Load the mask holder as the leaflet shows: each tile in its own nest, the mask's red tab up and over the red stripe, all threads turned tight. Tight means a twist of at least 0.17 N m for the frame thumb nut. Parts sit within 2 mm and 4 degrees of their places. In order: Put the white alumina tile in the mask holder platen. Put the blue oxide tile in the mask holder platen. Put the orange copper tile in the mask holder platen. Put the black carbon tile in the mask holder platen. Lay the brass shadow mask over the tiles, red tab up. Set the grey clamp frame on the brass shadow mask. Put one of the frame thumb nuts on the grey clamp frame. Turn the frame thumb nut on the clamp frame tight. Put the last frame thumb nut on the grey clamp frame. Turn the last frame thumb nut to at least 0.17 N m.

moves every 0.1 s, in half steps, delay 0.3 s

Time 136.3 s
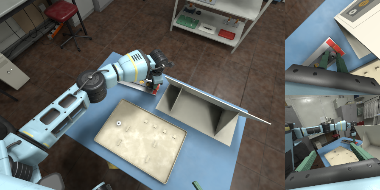C562 R525625238448507585585505552110e545656123 L517684364498600501501501400028e453619322

L500498500500492500500
L500500500500452500500
L500500500500412500500
L500500500500394500500
L500500500500390500500
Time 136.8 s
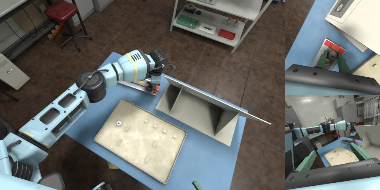C562 R525625238448507585585505552110e545656123 L517684365499600501505502400033e453619322

L500500500500390500500
L500500500500390500500
L500500500500390500500
L500500500500390500500
L500500500500390500500
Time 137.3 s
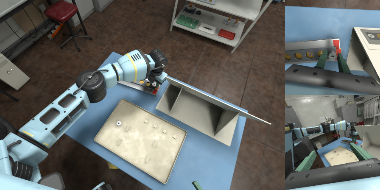C562 R525625238448507585585505552110e545656123 L517684364499600501588502453033e453619322

L500500500500390502500
L500500500500390502500
L500500498500392500500
L500500500500392500500
L500500500500390500500e500494502
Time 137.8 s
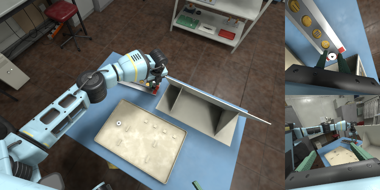C562 R525625238448507585585505552110e545656123 L517684365498600501586501552033e454619322

L500500500500390500500
L500500500500398500500
L500500500500436500500
L500502500500476500500
L500500500
